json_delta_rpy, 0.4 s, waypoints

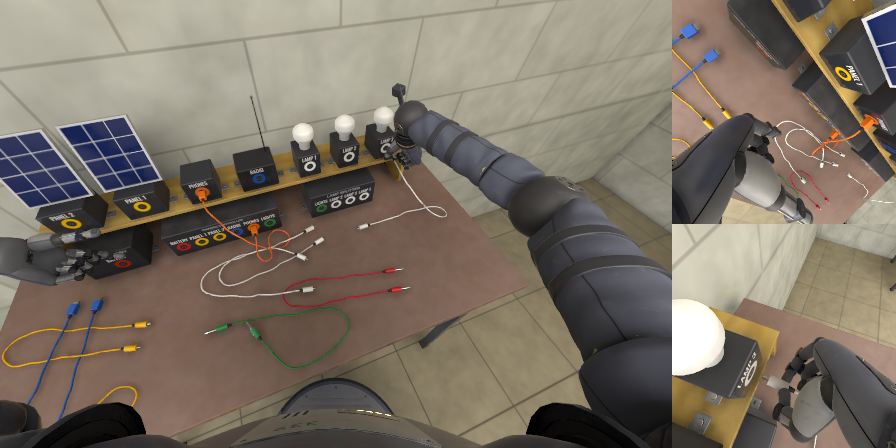R 752 -166 151, 29 44 -85, 33 -88 -34, 0, tips 16 36 105, 18 56 108, 7 45 62, -10 43 56, -22 42 50. L 393 445 231, 34 -91 -25, -14 -31 94, 71, tips 15 12 123, 15 -104 124, 6 -44 74, -10 -40 66, -21 -39 60. Base. Head 0 53. Camera 125 0 656, 61 0 -80, 0 -100 0

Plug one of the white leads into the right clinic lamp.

{"right": {"position": {"x": 3.3, "y": 0.0, "z": 0.5}, "rotation": {"roll": -4.6, "pitch": 0.7, "yaw": 0.8}, "grip": 0.01, "thumb": {"thumb_x": 3.7, "thumb_y": 20.0, "thumb_z": -12.2}, "index": {"index_x": 5.1, "index_y": -20.4, "index_z": -14.7}, "middle": {"middle_x": 0.0, "middle_y": -0.8, "middle_z": 0.6}, "ring": {"ring_x": -0.5, "ring_y": -0.5, "ring_z": 0.6}, "little": {"little_x": 0.4, "little_y": 0.0, "little_z": -0.1}}, "left": {"thumb": {"thumb_x": -0.1, "thumb_y": -0.3, "thumb_z": 0.1}, "index": {"index_x": -0.1, "index_y": -2.0, "index_z": -0.2}, "middle": {"middle_x": 0.1, "middle_y": 0.2, "middle_z": -0.3}, "ring": {"ring_x": -0.2, "ring_y": 0.0, "ring_z": -0.3}, "little": {"little_x": 0.2, "little_y": -0.3, "little_z": -0.5}}, "base": {"forward": 0.1, "left": 0.0, "turn_left": -0.1}}
